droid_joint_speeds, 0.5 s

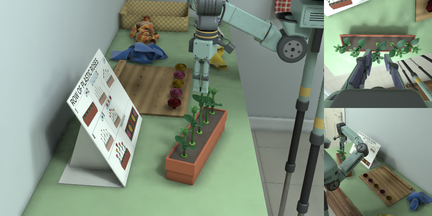R joints -1 114 -79 89 -65 101 -68, 552 392 239, 0 0 -100, -29 -96 0, 33. Torso joints 610. Base. Camera 603 1711 806, 5 -89 -44, -100 -7 3

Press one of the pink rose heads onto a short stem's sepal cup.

[0.00, 0.00, 0.00, 0.00, 0.00, 0.00, 0.00, 0.63, 0.000, 0.000, 0.000, 0.000]
